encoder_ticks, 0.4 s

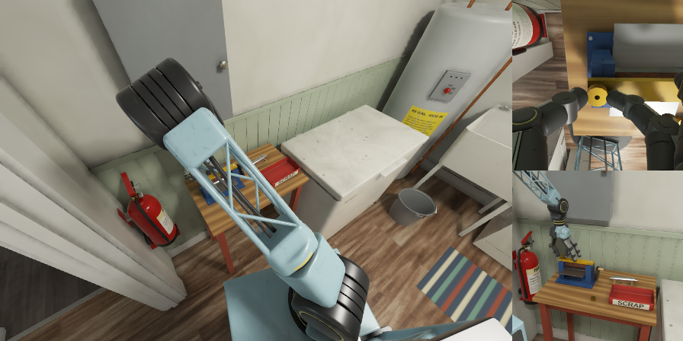R joints -43 45 -28 97 28 45 76, 702 275 161, 0 0 -100, 27 -96 0, 21, tips 0 -24 176, 30 98 175, 0 21 178, -30 96 175. Torso joints 567. Camera 16 183 916, 64 -18 -75, -27 -96 0
1558,2555,1727,3156,2369,2563,2908,21,0,-24,176,30,98,175,0,21,178,-30,96,175,567

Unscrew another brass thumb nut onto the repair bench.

1646,2530,1855,3154,2239,2538,2489,7,0,-13,172,30,95,176,0,3,171,-30,94,176,567
